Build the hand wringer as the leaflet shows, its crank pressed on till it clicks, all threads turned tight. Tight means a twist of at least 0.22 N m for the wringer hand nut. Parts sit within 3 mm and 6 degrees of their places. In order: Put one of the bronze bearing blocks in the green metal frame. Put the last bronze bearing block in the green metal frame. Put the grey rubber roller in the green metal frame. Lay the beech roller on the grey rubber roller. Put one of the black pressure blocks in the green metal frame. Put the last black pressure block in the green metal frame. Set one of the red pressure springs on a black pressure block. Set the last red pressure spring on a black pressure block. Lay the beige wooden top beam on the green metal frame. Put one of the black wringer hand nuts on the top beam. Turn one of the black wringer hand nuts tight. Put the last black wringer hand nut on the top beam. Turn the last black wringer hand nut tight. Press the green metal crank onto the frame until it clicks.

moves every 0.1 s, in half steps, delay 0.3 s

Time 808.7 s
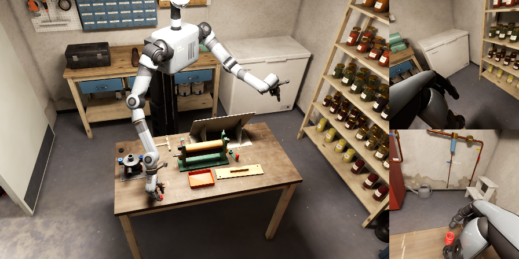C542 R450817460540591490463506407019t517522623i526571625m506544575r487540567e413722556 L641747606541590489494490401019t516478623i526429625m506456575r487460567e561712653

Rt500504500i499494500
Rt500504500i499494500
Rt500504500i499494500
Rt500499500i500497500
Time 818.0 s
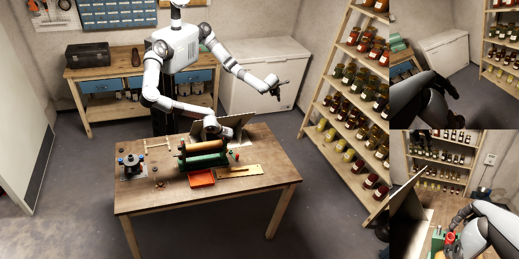C542 R546772535500591541600503494018t517522623i526569625m506544569r487541562e442689521 L641747605541590489494490401019t516478623i526429625m506456575r487460567e561712653

R499486498r500500501
R500460494m500500501r500500501
R500442487
R500436487
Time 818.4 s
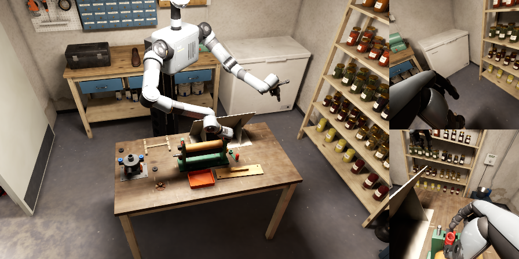C542 R546772535499591541600503494019t516522623i526570625m506544574r487540566e442689520 L641747605541590489494490401019t516478623i526429625m506456575r487460567e561712653

R499452492
R501476496
hold
hold
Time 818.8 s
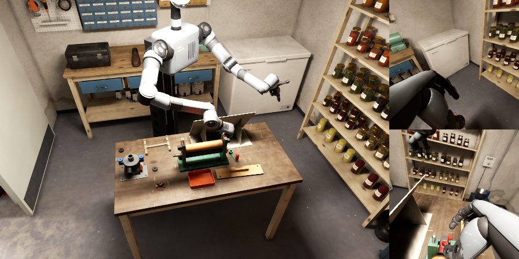C542 R546760532500592540600503493019t516522623i526570625m506544575r487540567e439684519 L641747605541590489494490401019t516478623i526429625m506456575r487460567e561712653

R500500500
R498476501
R498434501e490460491
R500426500
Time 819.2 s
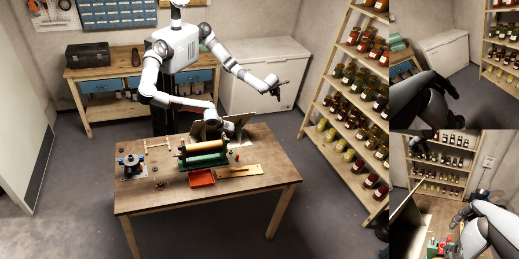C542 R546759532499591541600503494019t516522623i526570625m506544575r487540567e439683518 L641747605541590489494490401019t516478623i526429625m506456575r487460567e561712653

R499460503
hold
hold
hold
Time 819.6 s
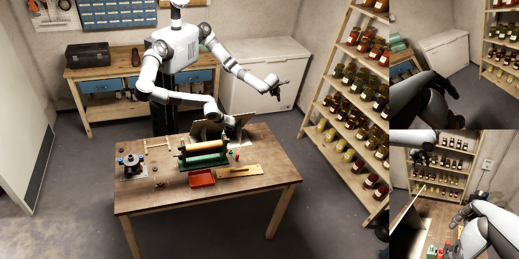C542 R546748532500592540600503494019t516522623i526570625m506544575r487540567e437677517 L641747605541590489494490401019t516478623i526429625m506456575r487460567e561712653

hold
hold
R498500501
hold
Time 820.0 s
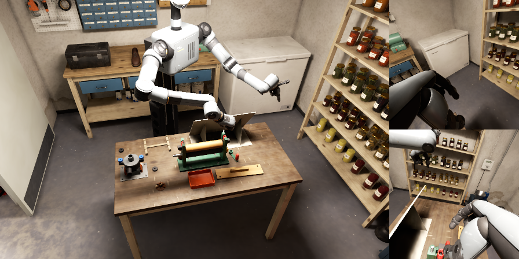C542 R546747532499591541600503494019t516522623i526570625m506544575r487540567e437676517 L641747605541590489494490401019t516478623i526429625m506456575r487460567e561712653

hold
hold
B500500498
B500500491
B501500481
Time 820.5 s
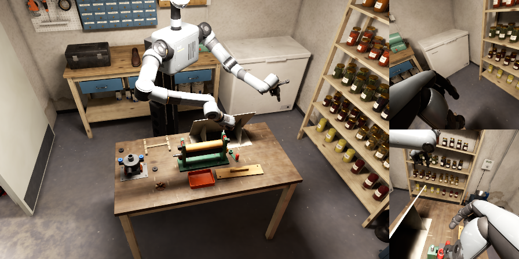C542 R546747532500591541600503494019t516522623i526570625m506544575r487540567e437676517 L641747605541590489494490401019t516478623i526429625m506456575r487460567e561712653

B501500470
R497500497502500499500 L499500496 B500500460
L496500495 B500500452
L494498496 B500500445
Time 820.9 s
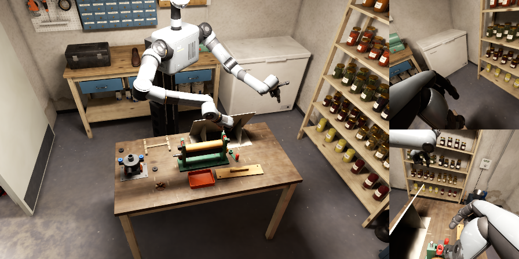C542 R543747530501591540599503490019t516522623i526570625m506544575r487540567e434676518 L640747600541590487491490401019t516478623i526429625m506456575r487460567e562712651

B501500439
L500498500 B501500432
R498500501 B501500427
L499500498 B500500422
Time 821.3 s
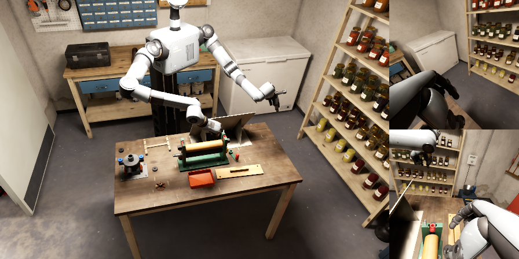C542 R524747518507591541597503476019t516522623i526570625m506544575r487540567e417676523 L630747573538590481476490403019t516478623i526429625m506456575r487460567e561712637

B501500420
R496498501 B501500418
B501500417
B501500418
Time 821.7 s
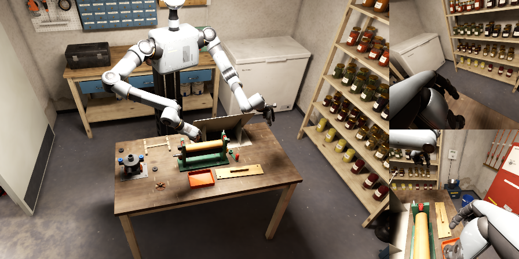C542 R495747508516591538589503455019t516522623i526570625m506544575r487540567e391676535 L611747538533591474456490411019t516478623i526429625m506456575r487460567e557712615

B501500421
B501500424
B501501427
B501501433
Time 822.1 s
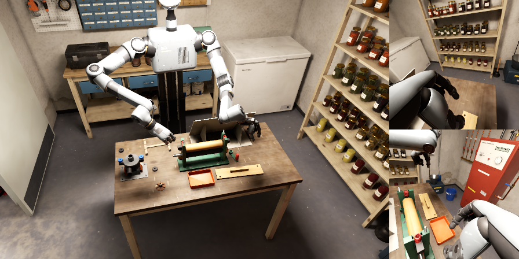C542 R460747504525591533576503435019t516522623i526570625m506544575r487540567e367676555 L580747505526590466436490424019t516478623i526429625m506456575r487460567e547711593

B501501440
R503500501 B501501447
L503500503 B501501455
L505500502 B501501464
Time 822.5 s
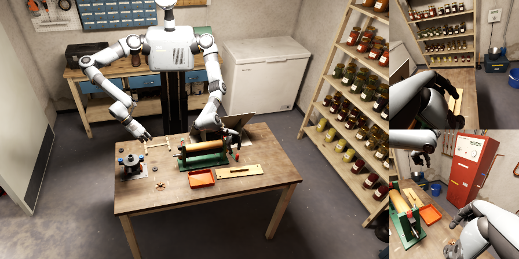C542 R431747507531591527560503420019t516522623i526570625m506544575r487540567e350676578 L548747483518590462421490439019t516478623i526429625m506456575r487460567e534711576

R504498499 B501501474
B501501484
R504500499 L504500501 B501501493
hold
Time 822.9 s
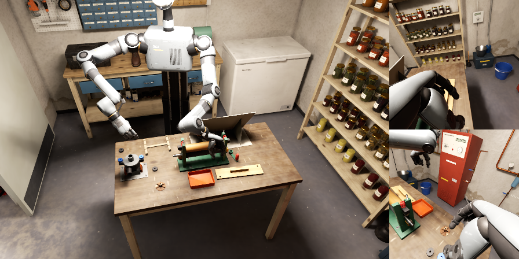C542 R414747512534591523550503413019t516522623i526570625m506544575r487540567e341676594 L527747474514590460414490450019t516478623i526429625m506456575r487460567e524712567

hold
hold
hold
hold
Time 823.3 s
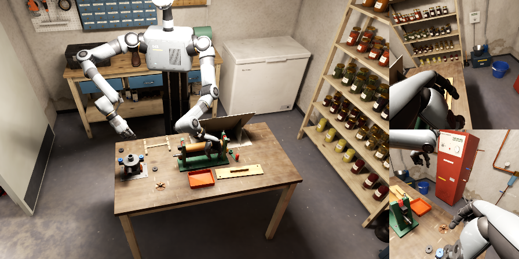C542 R411747513535591522548503412019t516522623i526570625m506544575r487540567e340676597 L524747472513590459413490452019t516478623i526429625m506456575r487460567e522712565

Lt500501500i500499500 B500500500
Lt500507502i501491502m500499510
Lt500519502i502481502m500490530
Lt500529499i503471499m500463545
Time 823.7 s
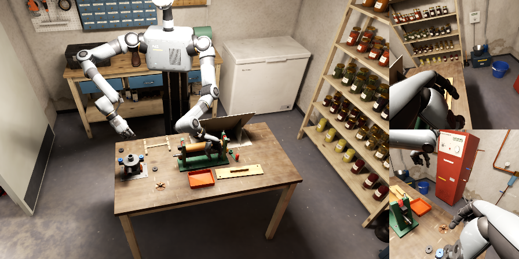C542 R411747513535591522548503412019t516522623i526570625m506544575r487540567e340676597 L524747472513590459413490452019t516478623i526429625m506456575r487460567e522712565

Lt501527497i503474497m500442538
Lm500453519
Li501493498m500472503
Lt500503499m500487500
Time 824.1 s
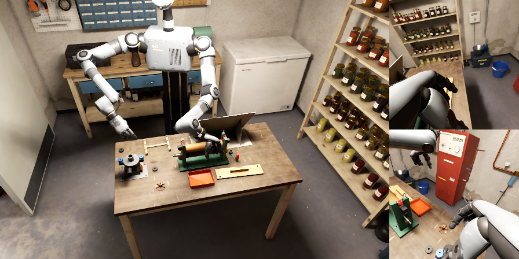C542 R411747513535591522548503412019t516522623i526570625m506544575r487540567e340676597 L524747472512590459413490452063t516500625i528405626m506436615r487460567e522712564

hold
R498484488496510499500 L511512507502510499500t500496501i499506501m500508500
R492454460483530495500 L533534520504532501500t500490502i499511502
R483426445474544492500 L552552533507550502500t500487502i499511501m500511500
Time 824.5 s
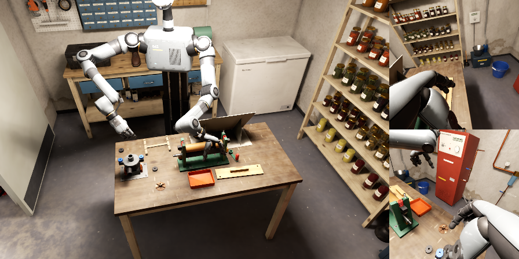C542 R411747513535591522548503412019t516522623i526570625m506544575r487540567e340676597 L524747472513590459413490452096t517512622i529394624m506395625r487460567e522712565

R467416448471548491500 L560556538507558502500t500486501i499511500m500510500
R450416460471550489500 L560556538507558502500t500489500i499510500m500512500
R430418469473550488500 L555556536507558502500t500491500i499510500m500512500e589510579
R412422478473550488500 L552556533507556502500t500490500i499510500m500512500
